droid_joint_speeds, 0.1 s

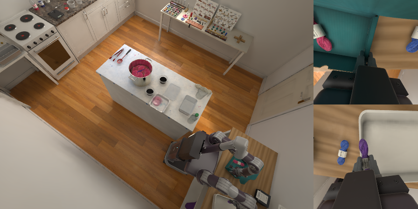R joints 8 22 44 84 0 18 -26, 482 -249 138, 19 -3 -98, 30 -95 8, 23. L joints -24 60 -1 105 -2 17 5, 429 28 58, 0 1 -100, -35 -94 -1, 13. Torso joints 777. Base. Camera -472 -309 1635, -11 39 -91, 89 44 8

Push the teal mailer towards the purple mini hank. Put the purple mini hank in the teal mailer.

[-0.01, -0.03, 0.02, 0.05, -0.10, -0.04, 0.07, 0.86, -0.32, 0.23, -0.11, -0.48, 0.02, 0.38, 1.11, 1.00, 0.000, 0.000, 0.000, 0.00]
